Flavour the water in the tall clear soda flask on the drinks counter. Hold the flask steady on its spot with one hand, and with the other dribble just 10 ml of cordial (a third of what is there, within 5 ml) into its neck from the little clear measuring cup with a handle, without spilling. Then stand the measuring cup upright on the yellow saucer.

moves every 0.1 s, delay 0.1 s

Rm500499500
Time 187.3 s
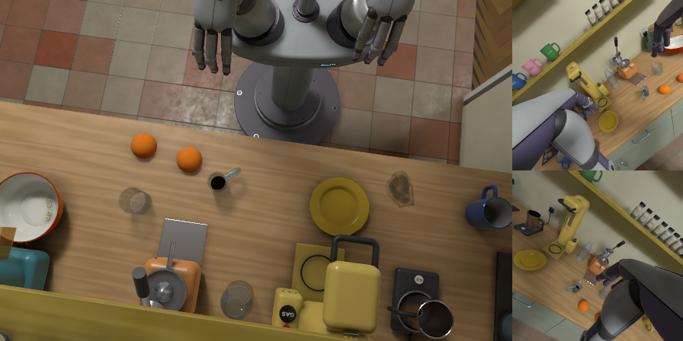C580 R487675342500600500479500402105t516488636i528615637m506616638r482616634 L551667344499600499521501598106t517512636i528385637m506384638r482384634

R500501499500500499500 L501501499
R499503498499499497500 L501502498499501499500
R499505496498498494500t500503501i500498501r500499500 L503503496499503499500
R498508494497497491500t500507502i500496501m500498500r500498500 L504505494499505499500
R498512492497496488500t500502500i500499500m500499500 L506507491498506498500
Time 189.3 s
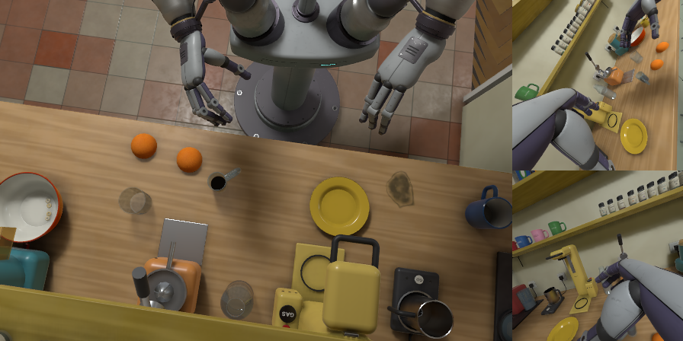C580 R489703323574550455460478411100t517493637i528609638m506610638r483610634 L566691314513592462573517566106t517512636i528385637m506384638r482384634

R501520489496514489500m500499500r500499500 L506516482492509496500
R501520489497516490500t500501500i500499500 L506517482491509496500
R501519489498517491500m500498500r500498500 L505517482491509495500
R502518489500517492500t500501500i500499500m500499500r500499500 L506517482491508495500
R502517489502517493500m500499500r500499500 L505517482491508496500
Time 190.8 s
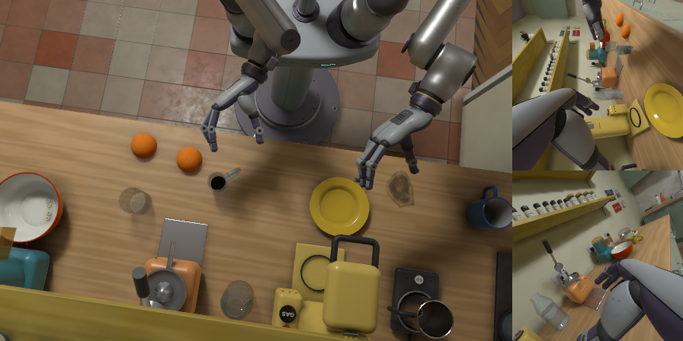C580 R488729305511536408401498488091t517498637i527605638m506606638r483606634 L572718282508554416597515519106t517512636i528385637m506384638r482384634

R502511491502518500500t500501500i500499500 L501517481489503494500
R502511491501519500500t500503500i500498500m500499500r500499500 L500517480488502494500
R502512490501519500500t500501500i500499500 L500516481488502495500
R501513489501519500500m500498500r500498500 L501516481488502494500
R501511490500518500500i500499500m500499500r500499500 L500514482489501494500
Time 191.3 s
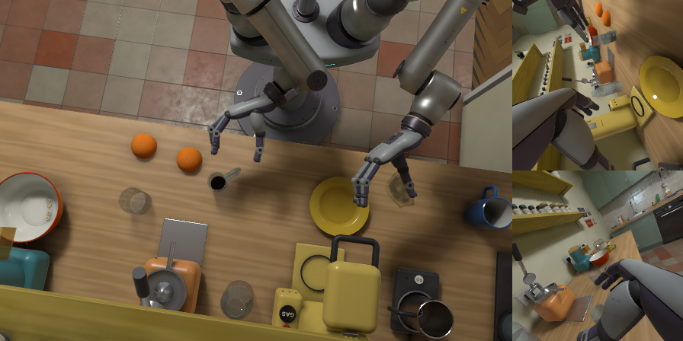C580 R488736300478540411403498524086t517501637i527602638m505605638r483605634 L573726271508533406599508512106t517512636i528385637m505384638r482384634

R500511490500518500500m500498500r500498500 L500513483490500495500
R499511490500518500500t500501500i500499500m500499500r500499500 L500511485490500496500
R499511489499518500500m500498500r500499500 L500510488492500496500
R498511490499518500500i500499500m500499500r500499500 L501508491494500497500
R498510491499516499500m500498500 L501505493495500498500
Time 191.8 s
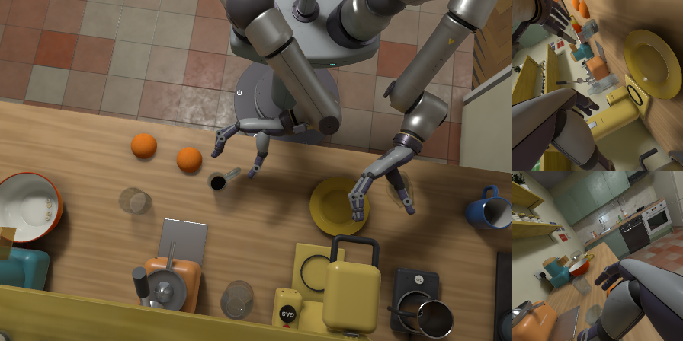C580 R486742295448540424417498556084t517501637i527602638m505602638r484603634 L573731263510515402599502510106t517512636i528385637m505384638r482384634

R498509493499513499500i500499500m500499500 L500503496497500498500
R498506496499510500500t500503500i500498500r500498500 L500501498
R499504497499507500500t500501500i500499500m500499500 L500501499499500500500
R499503498r500499500
R499501499500501500500
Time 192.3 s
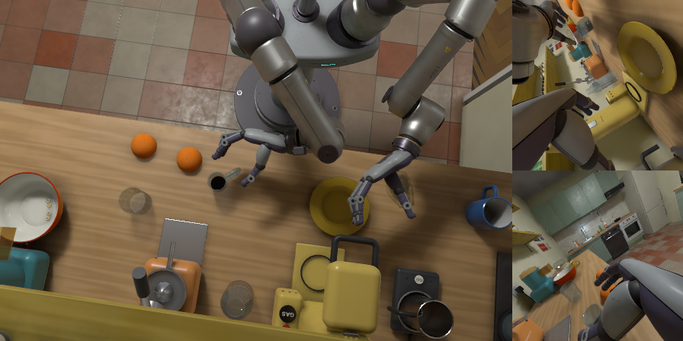C580 R485746293434539436430500572081t517503637i527600638m505601638r484601634 L573733261510510401599500510106t517512636i528385637m506384638r482384634

R500500500
hold
hold
R499503500
R498508500
R495516498
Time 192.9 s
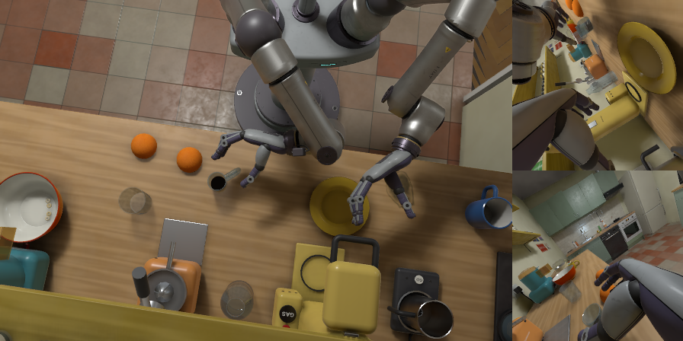C580 R484747293434539436431500572081t517503637i527600638m506601638r484601634 L573733261510510401599500510106t517512636i528385637m505384638r482384634

R492523495
R489524493
R488522491i500499500r500499500
R488516490t500502500i500498500r500497500
R489512490t500506500i500496500m500498500r501494500
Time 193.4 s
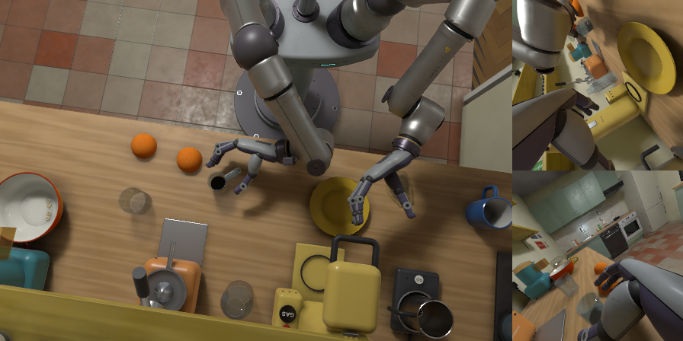C580 R479758289434539436431500572080t517503637i527599638m505601638r484600634 L573733261510510401599500510106t517512636i528385637m505384638r482384634

R492508492t500502500m500497500r500497500
R495504495t500504500i500496500m500495500r500497500
R497501498i500498500m500499500
Rt500509500i500495500m500498500
Rt500502500i500498500
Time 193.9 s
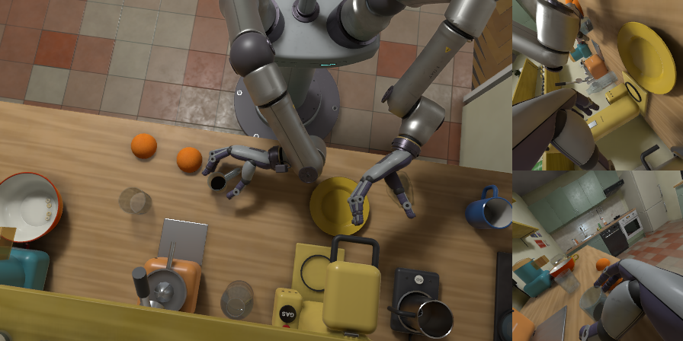C580 R476761286434539436431500572070t517509637i526594638m506597638r484595634 L573733261510510401599500510106t517512636i528385637m505384638r482384634

Rt500506500i500495500m500496500r501494500
Rt499501500i500497500m500497500r500497500
Rt499504500i500495500m500495500r500495500
Rt500503500i500495500m500495500r500495500
Rt500504500i500495500m500495500
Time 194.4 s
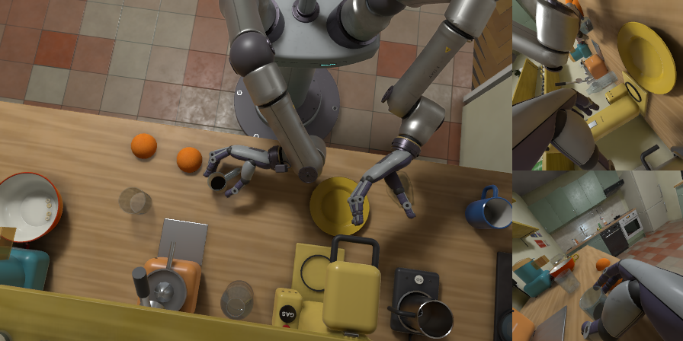C580 R476761286434539436430500572058t516515637i526588638m506591638r485590634 L573733261510510401599500510106t517512636i528385637m506384638r482384634

Rt500504500i500495500m500495500r500495500
Ri500495500m500495500r500495500
Rt500504500i500501500m500495500r500495500
Rt500504500m500495500r500495500
Rt500504500m500495500r500495500
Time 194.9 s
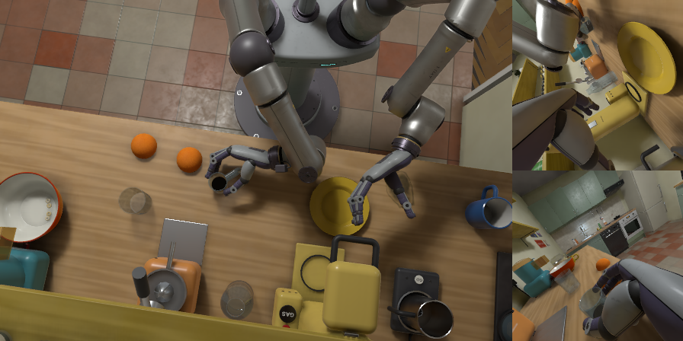C580 R476761286434539436430500572047t517520637i525584638m506584638r485582634 L573733261510510401599500510106t517512636i528385637m505384638r482384634

Rt500501500i500499500m500499500r500498500
Rt500507499i500495500m500499499
Rt501513498i499492499m500497499
Rt501516497i499492499m500495499r500498499
Rr500497499
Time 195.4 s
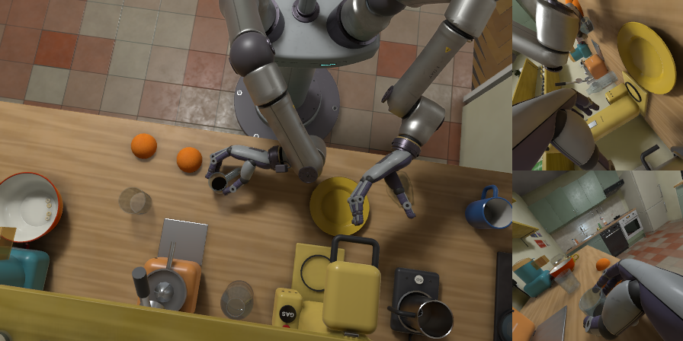C580 R476761286434539436430500572043t517523637i525582638m505583638r486579634 L573733261510510401599500510106t517512636i528385637m506384638r482384634

Rt500516497i499491499m500493499
Rr500498500
hold
Rm500494498
R500499499
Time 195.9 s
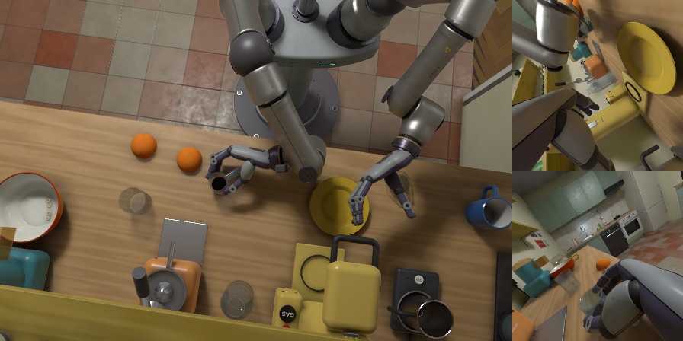C580 R476761286434539436430500572042t517523637i525581638m505582638r486579634 L573733261510510401599500510106t517512636i528385637m506384638r482384634

R500496500500498500500
R500491500500496500500
R500483499500494500500
R501477498500492500500 L499500500
R502471495500489500500 L496500500
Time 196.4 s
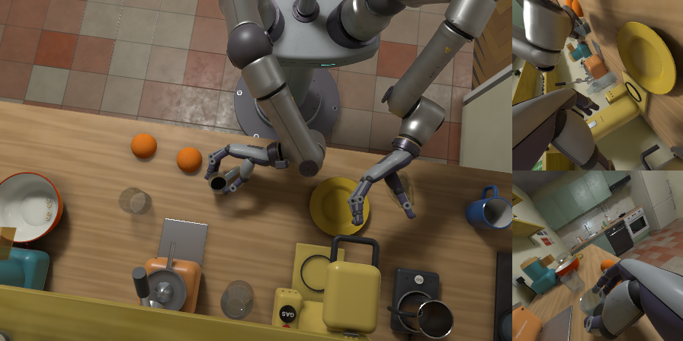C580 R476756286439539432426500567042t516523637i525581638m506582638r486579634 L573733261510510401599500510106t517512636i528385637m506384638r482384634

R502469491501486500500 L491500499
R503469487502485500500 L484501498500502500500
R505470484503484501500 L478502497
R506472482503484502500 L471502495499502500500
R506475481504484502500 L463502495498503500500
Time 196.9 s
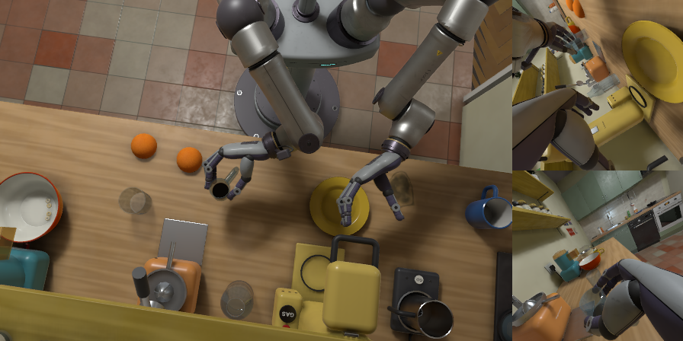C580 R479740278459542419410497544042t516523637i525581638m505582638r486579634 L565733260508510401600500508106t517512636i528385637m505384638r482384634

R506478479505484503500 L459503494499504500500
R505478478505485504500 L457503493499504499500
R504480477505485504500 L456504493498503499500
R503481476505485504500 L456504493498503500500
R502482475505485505500 L456505492498503500500
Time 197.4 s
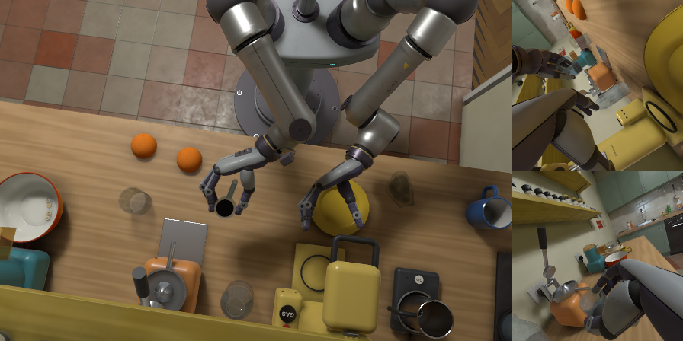C580 R482728266480548415402488516042t516523637i525581638m506582638r486579634 L541735256502507400600500502106t517512636i528385637m505384638r482384634

R500482475505485506500 L457505490498503500500
R497483474504485506500 L455505490498503500500
R494483473504485506500 L456505489497502500500
R487483472504486507500t502516497m500493498 L457505488497502500500
R482484472504486507500 L457506487497502500500
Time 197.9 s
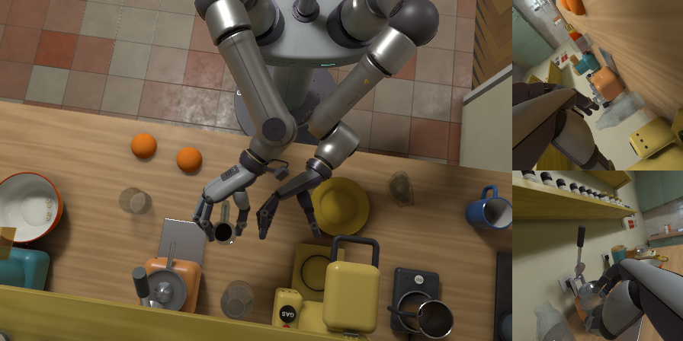C580 R482719252498555417404477487042t516523637i525581638m505582638r486579634 L517737251498503400600500498106t517512636i528385637m505384638r482384634

R479487471504486508500 L458506484497502500500
R477489470504486508500 L460507482497502500500
R482493469503487507500 L464508480496501500500
R487496470501489506500 L470509479496500500500
R492499474500491505500 L479508479497500501500
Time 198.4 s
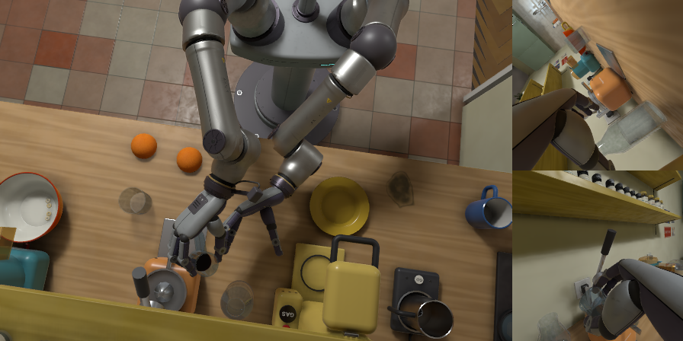C580 R472713236510562422414465462042t517523637i525581638m505582638r486578634 L495741242496497400600499496106t517512636i528385637m506384638r482384634

R495500481499493504500 L487506482497500501500
R498500487499495502500 L494505487
R500501492 L497503492499499500500
R500500497500499500500 L500501496
R500500499
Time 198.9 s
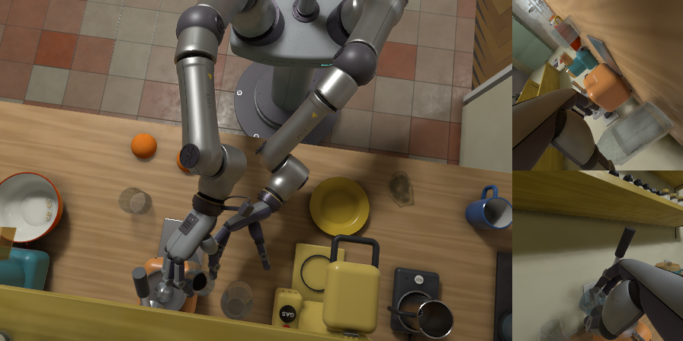C580 R470714228514562423420461454042t517523637i525581638m506582638r486578634 L490744234497493400600500497106t517512636i528385637m505384638r482384634

L500500500
hold
R500500500500500501500 L500500499
R500500498500500502500 L499501495
R501499495500499503500 L498501490t500498501i500502501m500502500r500503500
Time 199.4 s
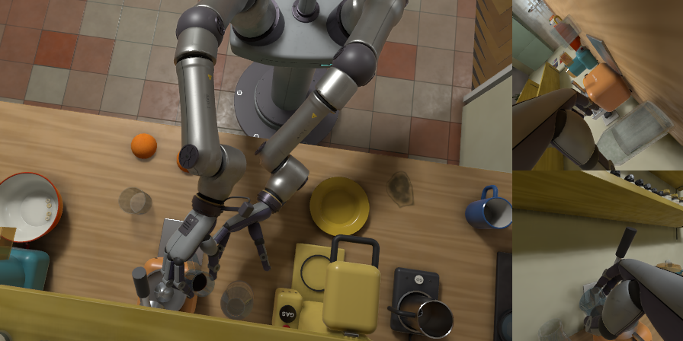C580 R470714228514563423421460453042t517523637i525581638m505582638r486578634 L490744234497493400600500497106t517512636i528385637m506384638r482384634

R502499491501497506500 L498501483t500496501
R504498487502497508500 L498501478t500498501i500502501m500502500
R505498484502496510500 L498502476t500497501r500503500
R507499483501495512500 L498500478t500492502i500502501m500502500r500504500
R507500484501495512500 L498500482t500498500m500503500r500502500
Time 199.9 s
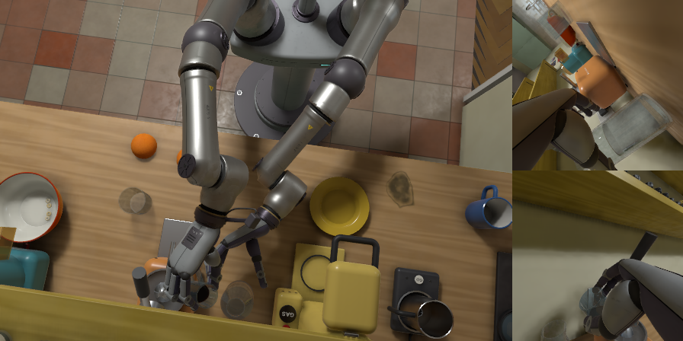C580 R472713221509566426430451448042t517523637i525581638m506582638r486578634 L489745223497493400600500497105t517508637i528388638m506387638r483388634

R509500486501496511500 L499499484t500497499i500504500m500505500r500505500
R509501490500496509500 L499499487m500505500r500505500
R509503493500497507500 L500500490t500497499i500505499m500505500r500505500
R506502496500498505500 L500500494t500496500m500505500r500504500
R504502498500499503500 L500500496i500504500m500505500r500503500
